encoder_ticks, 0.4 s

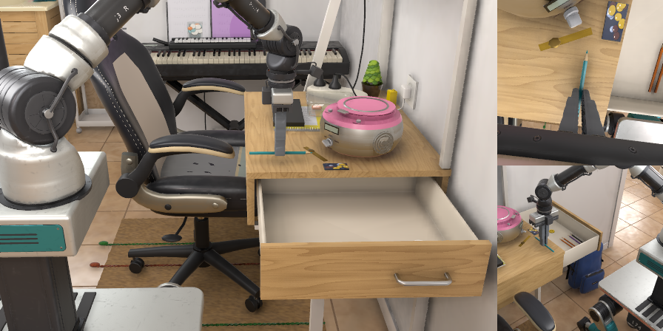R joints -43 48 -2 81 2 51 40, 460 389 161, 0 0 -100, -1 -100 0, 6. Torso joints 102. Camera 365 -874 701, 1 91 -42, 100 -2 -1
1562,2598,2026,2964,2070,2631,2508,6,102

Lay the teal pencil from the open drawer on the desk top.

1563,2609,2026,2966,2071,2617,2508,0,102
